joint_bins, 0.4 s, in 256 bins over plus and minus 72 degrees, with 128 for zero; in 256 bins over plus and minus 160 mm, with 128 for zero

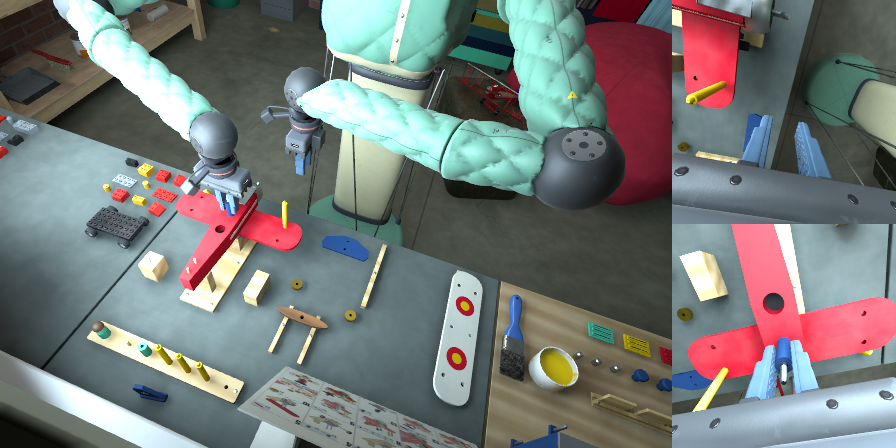R joints 59 52 -84 121 64 -84 -111, 601 -196 162, 0 0 -100, 0 -100 0, 17. L joints 79 20 -108 128 -112 80 22, 441 -75 207, -1 -1 -100, -100 0 1, 28. Torso joints 839. Base. Camera 1080 187 854, -60 -15 -78, -35 93 9

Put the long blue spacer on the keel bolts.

128 128 128 128 128 128 128 70 128 128 128 128 128 128 128 64 128 128 128 128
